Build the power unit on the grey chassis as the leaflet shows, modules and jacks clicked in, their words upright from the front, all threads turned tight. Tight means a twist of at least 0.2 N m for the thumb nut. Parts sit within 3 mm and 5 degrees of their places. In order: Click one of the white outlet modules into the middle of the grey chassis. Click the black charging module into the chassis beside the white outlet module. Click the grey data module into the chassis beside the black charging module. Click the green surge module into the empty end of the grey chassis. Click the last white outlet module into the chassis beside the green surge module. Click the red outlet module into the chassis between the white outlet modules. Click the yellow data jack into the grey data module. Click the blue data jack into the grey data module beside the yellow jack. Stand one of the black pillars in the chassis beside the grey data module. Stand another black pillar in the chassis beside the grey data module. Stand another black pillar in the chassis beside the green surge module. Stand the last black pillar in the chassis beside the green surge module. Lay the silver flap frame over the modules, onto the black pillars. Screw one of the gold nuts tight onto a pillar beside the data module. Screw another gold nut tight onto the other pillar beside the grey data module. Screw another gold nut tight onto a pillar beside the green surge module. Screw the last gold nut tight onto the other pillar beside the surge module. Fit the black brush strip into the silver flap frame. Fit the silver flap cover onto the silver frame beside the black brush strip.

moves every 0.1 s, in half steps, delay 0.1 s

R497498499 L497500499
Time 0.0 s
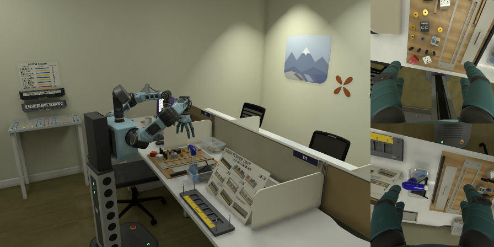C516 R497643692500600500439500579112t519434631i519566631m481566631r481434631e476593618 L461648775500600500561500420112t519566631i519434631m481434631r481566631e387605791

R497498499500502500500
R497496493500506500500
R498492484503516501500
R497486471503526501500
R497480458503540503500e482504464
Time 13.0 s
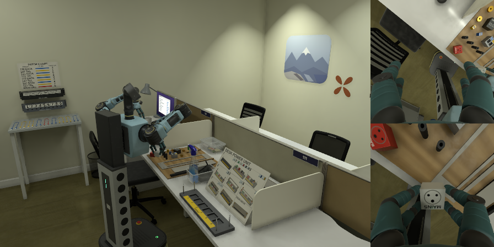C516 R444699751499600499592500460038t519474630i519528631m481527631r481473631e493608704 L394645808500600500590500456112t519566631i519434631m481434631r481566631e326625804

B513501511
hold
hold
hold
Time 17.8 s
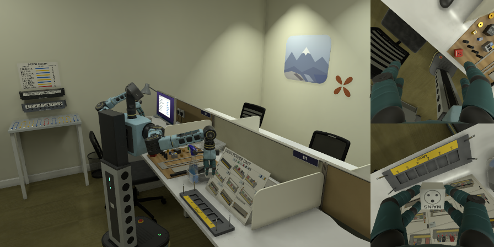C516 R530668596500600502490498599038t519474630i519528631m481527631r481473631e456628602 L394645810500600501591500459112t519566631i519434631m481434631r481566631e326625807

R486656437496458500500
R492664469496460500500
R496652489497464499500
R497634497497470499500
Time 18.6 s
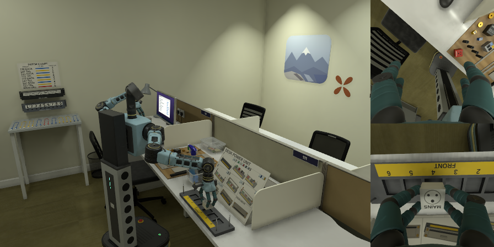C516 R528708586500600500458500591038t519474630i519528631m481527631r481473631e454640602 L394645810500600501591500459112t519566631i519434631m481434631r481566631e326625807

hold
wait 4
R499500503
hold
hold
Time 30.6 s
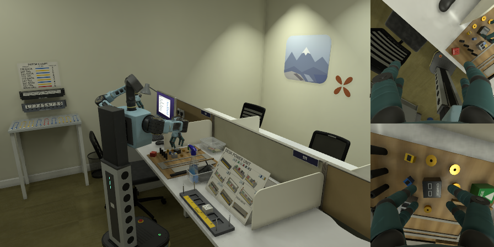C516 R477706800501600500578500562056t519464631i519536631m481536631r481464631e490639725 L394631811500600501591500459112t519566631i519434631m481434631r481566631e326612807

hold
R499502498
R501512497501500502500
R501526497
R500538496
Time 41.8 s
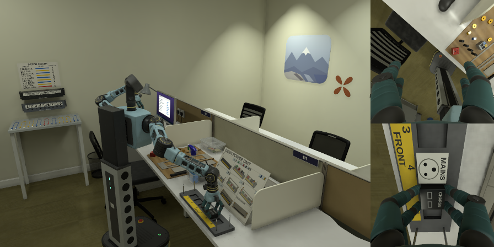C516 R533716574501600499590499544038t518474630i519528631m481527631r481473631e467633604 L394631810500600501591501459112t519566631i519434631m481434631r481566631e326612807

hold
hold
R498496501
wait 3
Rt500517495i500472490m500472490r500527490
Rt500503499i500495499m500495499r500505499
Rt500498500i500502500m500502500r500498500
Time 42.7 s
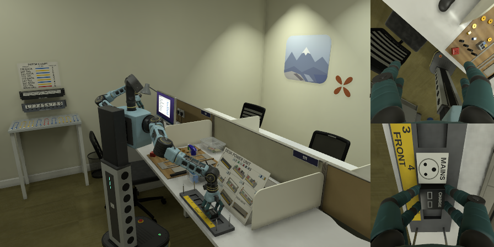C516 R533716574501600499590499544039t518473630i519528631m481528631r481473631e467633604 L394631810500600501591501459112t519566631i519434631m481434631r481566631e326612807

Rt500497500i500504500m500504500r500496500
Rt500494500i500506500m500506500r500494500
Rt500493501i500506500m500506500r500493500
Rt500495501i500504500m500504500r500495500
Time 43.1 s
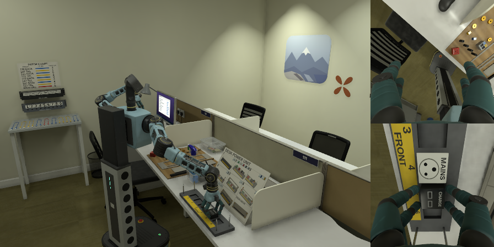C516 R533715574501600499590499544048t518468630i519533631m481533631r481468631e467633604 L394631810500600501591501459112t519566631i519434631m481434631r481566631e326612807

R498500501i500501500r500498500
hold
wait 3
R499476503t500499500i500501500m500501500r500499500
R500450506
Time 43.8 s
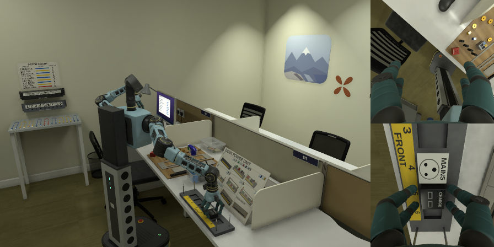C516 R533715574501600499590500544054t518465631i519535631m481535631r481465631e467633604 L394631810500600501591500459112t519566631i519434631m481434631r481566631e326612807

R503420525
R506400549
R512390586499502498500
R514386615
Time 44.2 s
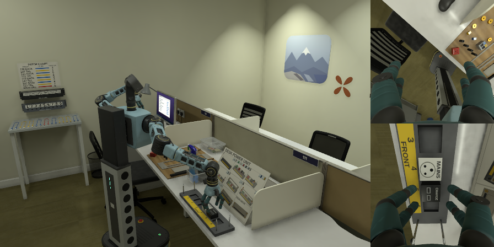C516 R533706577501600499590499544056t518464631i519536631m481536631r481464631e464628603 L394631810500600501591501459112t519566631i519434631m481434631r481566631e326612807

R517390637497502499500
R519394649498502501500e494462500
R521398655498502501500e510472503
R522400657
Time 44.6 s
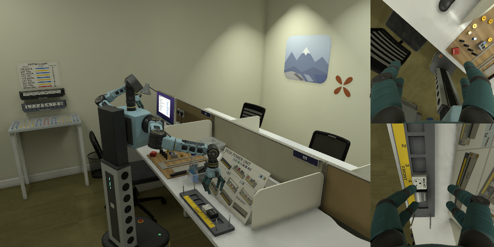C516 R536689595502600497590499543056t518464631i519536631m481536631r481464631e460620602 L394631810500600501591501459112t519566631i519434631m481434631r481566631e326611807

R520400657500502500500
R520400657500502500500
R520402657500504500500
R518402658
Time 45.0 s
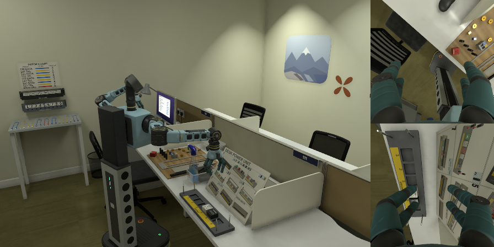C516 R540673619502600496591500541056t518464631i519536631m481536631r481464631e464616603 L394631810500600501591501459112t519566631i519434631m481434631r481566631e326611807

R515408661500502500500e588502528
R511414665500502500500e601510538
R502426671499502498500
R491438675
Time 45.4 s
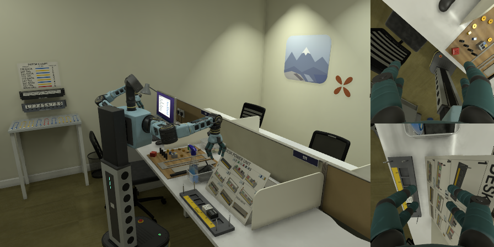C516 R543659644503600495592500540056t518464631i519536631m481536631r481464631e477615607 L394631811500600501591501459112t519566631i519434631m481434631r481566631e326612807

R477456678499502498500
R465472681498502501500
R457484682498502501500
R452492681500502500500
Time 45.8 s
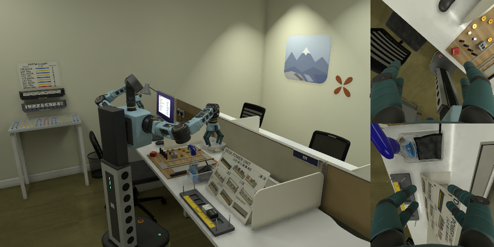C516 R541651671503600493592500539056t518464631i519536631m481536631r481464631e494618617 L394631811500600501591501459112t519566631i519434631m481434631r481566631e326612807

R450496680499502498500
R445500680e591524641 Le500500500
R440506678499502498500e579518648
R435514675500502500500e562504650
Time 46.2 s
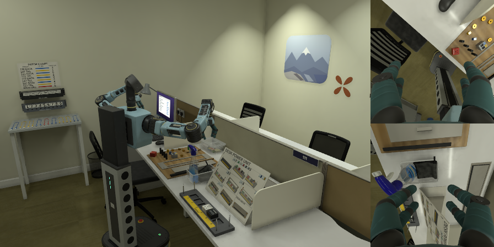C516 R535650699503600492593500538056t518464631i519536631m481536631r481464631e511622635 L394631811500600501591501459112t519566631i519434631m481434631r481566631e326612807

R425528666500504500500e544486642 Le500500500
R415544657e528472633
R405562642499502498500e518482624
R399578627499502498500e508496621
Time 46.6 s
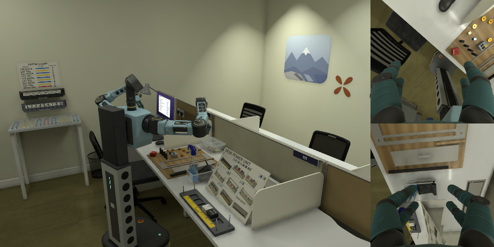C516 R525654725503600491593501536056t518464631i519536631m481536631r481464631e520622657 L394631811500600501591501459112t519566631i519434631m481434631r481566631e326612807

R392592615499502498500
R389602607
R385604602500502500500
R385606601500502500500
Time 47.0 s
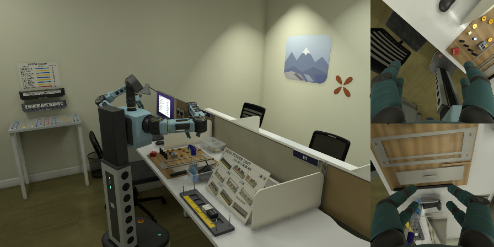C516 R509667744504599489594500535056t518464631i519536631m481536631r481464631e521622676 L394631811500600501591501459112t519566631i519434631m481434631r481566631e326612807

R385606601
R386608600502502499500
R388606597502502499500e439546620
R392602593502502499500e430544613
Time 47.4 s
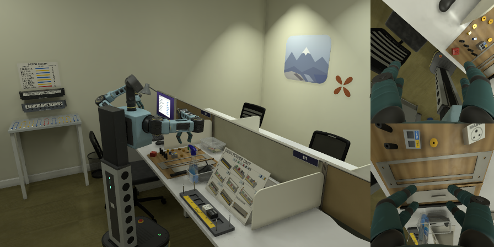C516 R492683761504599487594500534056t518464631i519536631m481536631r481464631e516630696 L394631811500600501591501459112t519566631i519434631m481434631r481566631e326612807

R405592582502502499500e429540598
R419582568502502499500e432538580
R442570548
R461558532
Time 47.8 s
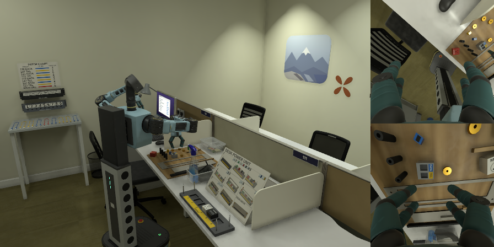C516 R477698774505599486594500533056t518464631i519536631m481536631r481464631e505636712 L393631811500600501591500459112t519566631i519434631m481434631r481566631e326612807

R479538517
hold
hold
hold
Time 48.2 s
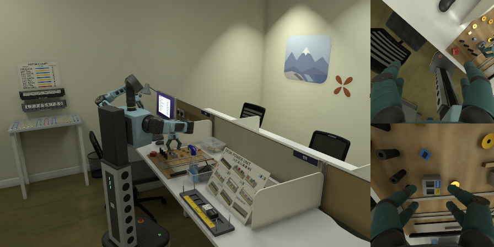C516 R472705779505599486594500533056t518464631i519536631m481536631r481464631e500640717 L394631811500600501591500459112t519566631i519434631m481434631r481566631e326612807

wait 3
R501500497
R502500495
hold
hold
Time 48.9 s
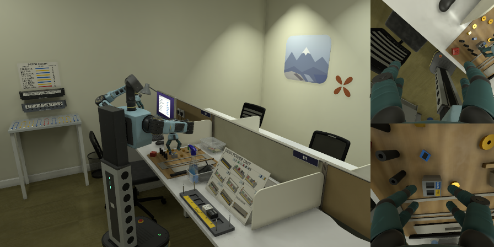C516 R472706779505599487594500533056t518464631i519536631m481536631r481464631e500640717 L394631811500600500591500459112t519566631i519434631m481434631r481566631e326612807

hold
hold
R501512497
R501526497
R500540496
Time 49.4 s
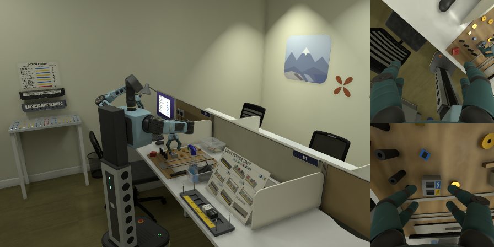C516 R472706779505599487594500533056t518464631i519536631m481536631r481464631e500640716 L394631811500600500591500459112t519566631i519434631m481434631r481566631e326612807

R500546496
R500542496
R499534496
R499522498
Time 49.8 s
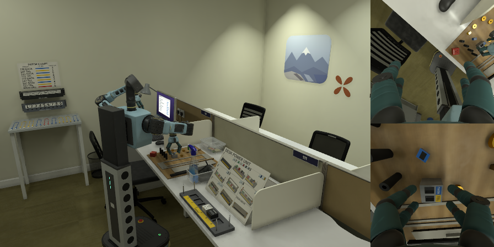C516 R472712778505599487595500533056t518464631i519536631m481536631r481464631e499643716 L394631811500600501591500459112t519566631i519434631m481434631r481566631e326612807

hold
hold
hold
hold
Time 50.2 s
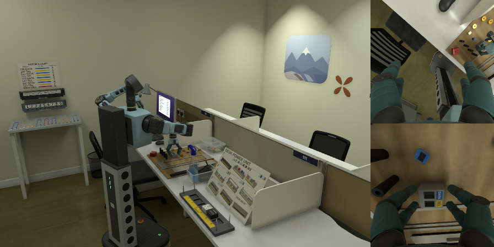C516 R472715778505599487594500533056t518464631i519536631m481536631r481464631e499644716 L394631811500600501591500459112t519566631i519434631m481434631r481566631e326612807

Rt500506500i500494500m500494500r500506500
Rt500503500i500496500m500496500r500504500
Rt500513498i500481497m500481497r500519497
Rt500505500i500495500m500495500r500505500
Rt500505500i500496500m500500501r500500501
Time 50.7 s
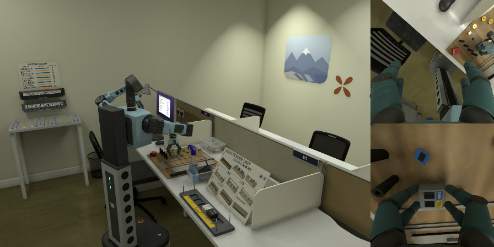C516 R472715778505599487594500533045t518469631i519530631m481530631r481470631e499644716 L394631811500600500591500459112t519566631i519434631m481434631r481566631e326612807

Rt500509499i500485497m500485497r500515497
Rt500521494i500468488m500467488r500533488
Rt500529488i500457478m500456477r500544477
hold
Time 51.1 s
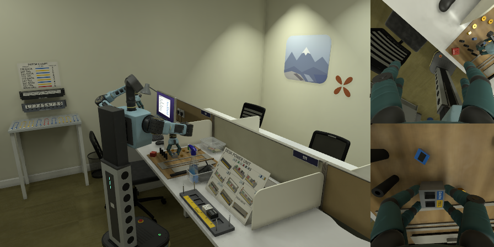C516 R472715778505599487594500533039t518472631i519527631m481528631r481473631e499644716 L394631811500600500591500459112t519566631i519434631m481434631r481566631e326612807

Rr500542478
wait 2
R500476496
R502452495
R512418487e525462488
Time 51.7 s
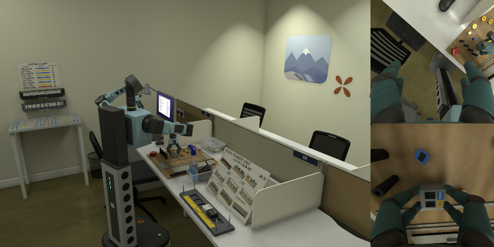C516 R472715778505599487594500533038t518473630i519527631m481527631r481473631e499644716 L394631811500600500591500459112t519566631i519434631m481434631r481566631e326612807

R527394475e538450477
R551378450e557442452
R574374431500498500500e569438428
R595378412
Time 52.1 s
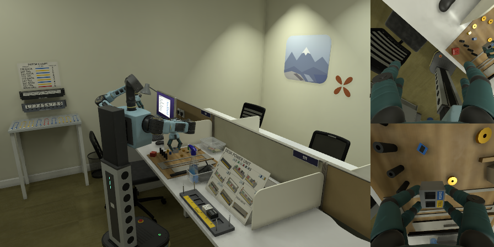C516 R475701776505599488594500533038t518473630i519527631m481527631r481473631e504638713 L394631811500600500591500459112t519566631i519434631m481434631r481566631e326612807

R607386400
R613392394
R614396391496498500500
R616396389
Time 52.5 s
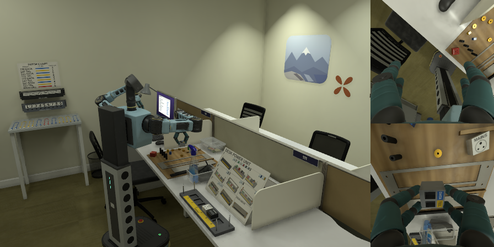C516 R490683762505599489594499534038t518473630i519527631m481527631r481473631e515629696 L394631811500600500591500459112t519566631i519434631m481434631r481566631e326612807

R616398389e527450380 Le503498501
R615398387497498499500e517442378
R614402385e507446379
R611408376498498501500e497458377
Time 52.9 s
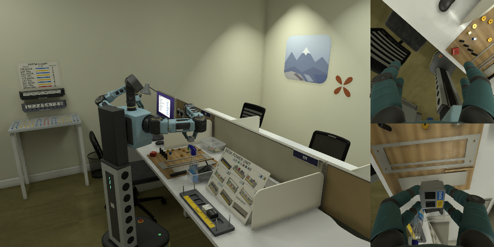C516 R508667745505599488594499535038t518473630i519527631m481527631r481473631e521622677 L394631811500600500591500459112t519566631i519434631m481434631r481566631e326612807

R604420365498498501500
R593434352498498501500
R582450340
R569468330497498499500
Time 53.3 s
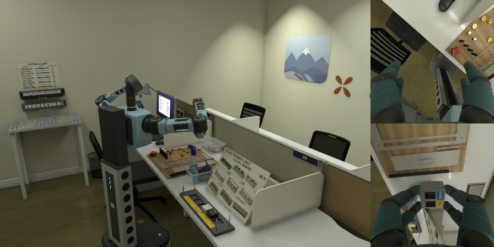C516 R524654726505599488593500536038t518473630i519527631m481527631r481473631e519617657 L394631811500600500591500459112t519566631i519434631m481434631r481566631e326612807

R560482322497498499500
R552492319
R549496316497498499500
R546500315
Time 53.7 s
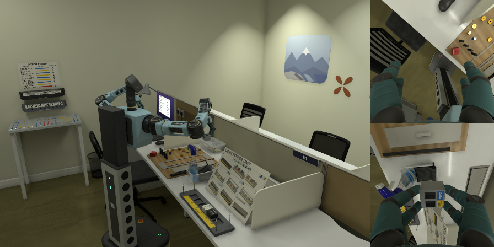C516 R534650699505599489593499537038t518473630i519527631m481527631r481473631e511619636 L394631811500600500591500459112t519566631i519434631m481434631r481566631e326612807

R544502314497498499500
R537512314498498501500
R531522314e398504419
R521536316498498501500t500526490i500457477m500457477e389480425 Le502496499
